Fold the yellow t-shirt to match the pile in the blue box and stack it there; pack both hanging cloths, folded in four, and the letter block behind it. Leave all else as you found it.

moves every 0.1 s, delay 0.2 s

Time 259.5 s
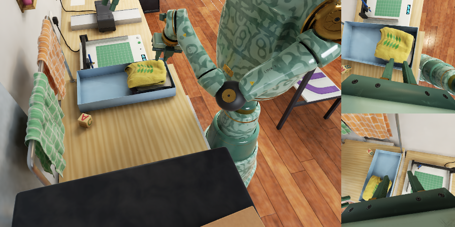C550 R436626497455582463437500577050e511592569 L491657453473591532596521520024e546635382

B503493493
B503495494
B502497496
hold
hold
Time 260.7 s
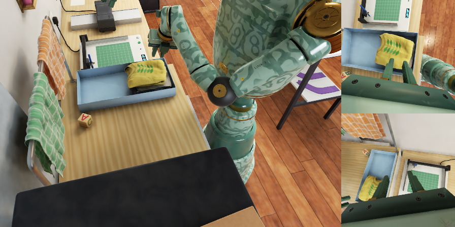C550 R435626504454582464439500579050e511592573 L488657458474591533596521517024e541635385

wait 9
R502493490504495504500 L497488483498499502503
R504487480508491507500 L493476466496498505504
R504485474510489508500 L491472459495497506500
R503486473510489508497 L490473459495497506500
R502487474510489508500 L489474462495497505500
R502488474509489509500 L490475463495497505503e500485479
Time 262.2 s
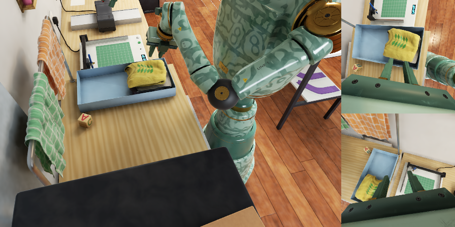C550 R436621495451581468429485569049e503599567 L485648444466590526594529519028e540628374

R501489473509489509500 L489475462495497506500e502487480
R501490471510489508500 L488476462495497506500
R500490470510490508500 L488478462495497505500
R498491471509490508500 L487479463495497505500
R498492471509489508500 L487481464495497506500
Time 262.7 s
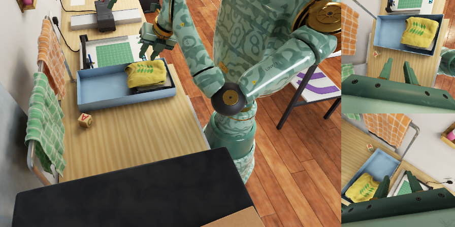C550 R436616482445578471422464550047e494604557 L479636425457589517589540521031e540622364

R499493470509489509500 L487481464495497506503
R499493468509489509500 L486483464495498506500e505496489
R498494468510489509497 L485485464495497506500e505498491
R497495468510489508500 L485488465495497505500e505498491
R497496468509489508500 L485488465495497506500e505498492
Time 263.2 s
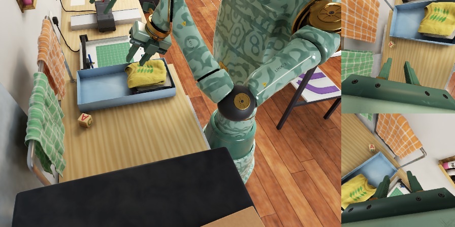C550 R435612465439574473421444526047e484606541 L472625404447585507584551521034e543616356

R498497467509489509500 L485490465495497506500
R498497466508490509500 L484493466495497506503
R497498465504491506500 L483495467495497506500
R497499464499492504500 L483495467496497506503
R495500463496493504500 L483495467497498506500
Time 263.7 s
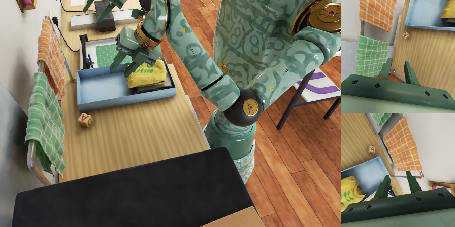C550 R433610445433568472429429497044e478608521 L462620383438578495576562520037e546616351

R494501462496493504500 L482496468497498506500
R493501461496493504500 L481496468496497506500
R492502460496493504500 L481495468496497506503
R491503459496493504500 L480495469497498506500
R490503457496493504500 L479496469496498507500
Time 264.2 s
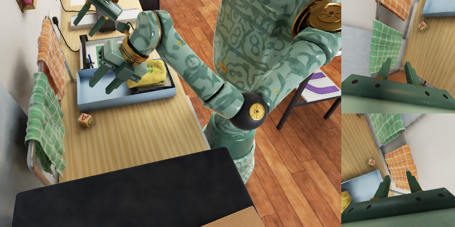C550 R430610426433563461435425492044e477611510 L453618367432572487569569519038e548615349

R489503457496493504500 L479496469496498507500
R488504457496493504500 L478496469497498506500
R487505456496493504500 L477496470497498506500
R486506455496493504500 L477497471496497506503
R486507455496493503500 L477497472496497506500
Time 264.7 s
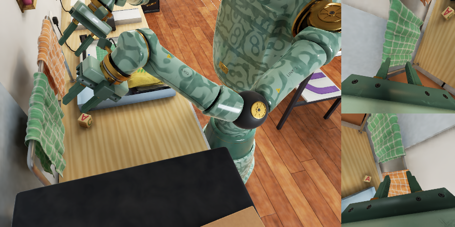C550 R424613400435555448442420488044e479611491 L440616347424562480560578516041e546612348

R487507458496494503500 L478497474497498506500
R492504475497496503500 L487498484498499504500
R498500492 L496498495
R500499501499500500500
hold
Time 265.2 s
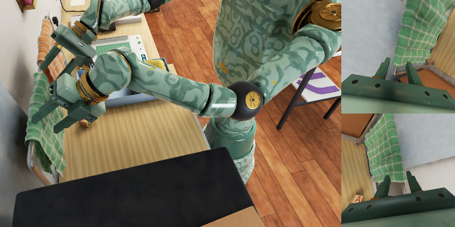C550 R418616380438549439448416486044e483607477 L431616334420555474553584514044e543608351

hold
hold
hold
hold
hold
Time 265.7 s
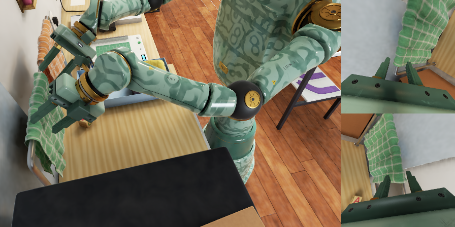C550 R418616380438549439448416486044e483607477 L430615335420554474553584514044e543608351

hold
R499500499500500500504 L498503499500500500504
R497501499500500500508 L495506499500500500508
R495502498 L494506499
R495503497 L494506498
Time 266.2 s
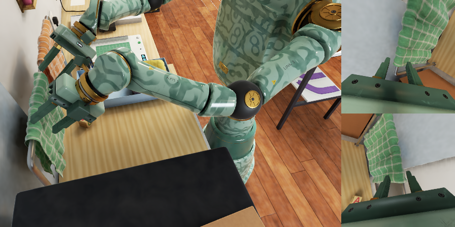C550 R417616380438549439447416486044e483607477 L430616335420554474553584514052e542607352

R496503497 L494505498
R496503497 L494504499
R495503497 L494504499
R495503497 L494504498
R495503497 L494504499
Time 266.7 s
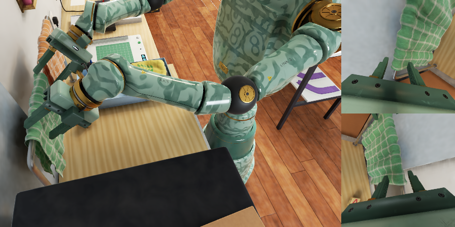C550 R414618379438549439447416486052e484606474 L426620334420555474553584514052e540606355

R495503496 L494504499
R495504496 L494503499
R495504496 L494502499
R497502497 L496502499
R500500499
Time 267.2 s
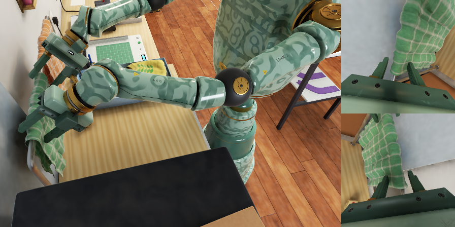C550 R411620377438549439447416486052e485604470 L423622333420555474553584514052e537603358

hold
hold
hold
hold
hold
